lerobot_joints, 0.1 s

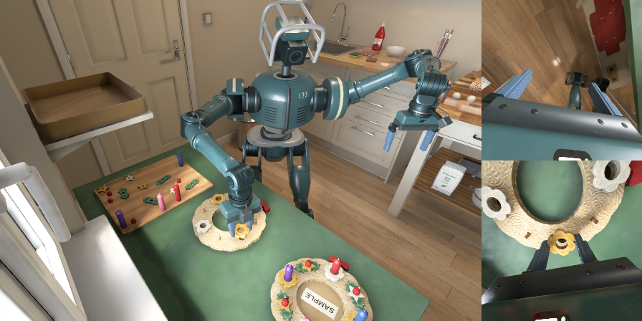R joints 96 27 -100 63 -82 86 10, 588 -192 53, -1 0 -100, -44 90 0, 49. L joints -22 126 34 100 124 -91 28, 408 349 236, 0 0 -100, 0 -100 0, 110. Torso joints 261. Base. Camera 1138 -190 705, -82 0 -58, 0 100 -1
{"right_j1.pos": 95.6, "right_j2.pos": 26.8, "right_j3.pos": -99.8, "right_j4.pos": 63.3, "right_j5.pos": -82.0, "right_j6.pos": 86.1, "right_j7.pos": 9.5, "right_grip.pos": 44, "left_j1.pos": -21.6, "left_j2.pos": 125.6, "left_j3.pos": 34.3, "left_j4.pos": 100.3, "left_j5.pos": 123.7, "left_j6.pos": -91.4, "left_j7.pos": 28.0, "left_grip.pos": 100, "t1.pos": 260.8, "forward.pos": 0.0, "left.pos": 0.0, "turn_left.pos": 0.0}

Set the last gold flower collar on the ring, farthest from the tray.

{"right_j1.pos": 94.9, "right_j2.pos": 25.7, "right_j3.pos": -99.8, "right_j4.pos": 61.3, "right_j5.pos": -82.4, "right_j6.pos": 85.5, "right_j7.pos": 8.5, "right_grip.pos": 37, "left_j1.pos": -21.6, "left_j2.pos": 125.6, "left_j3.pos": 34.3, "left_j4.pos": 100.3, "left_j5.pos": 123.7, "left_j6.pos": -91.4, "left_j7.pos": 28.0, "left_grip.pos": 100, "t1.pos": 260.9, "forward.pos": -0.2, "left.pos": 0.1, "turn_left.pos": 0.0}
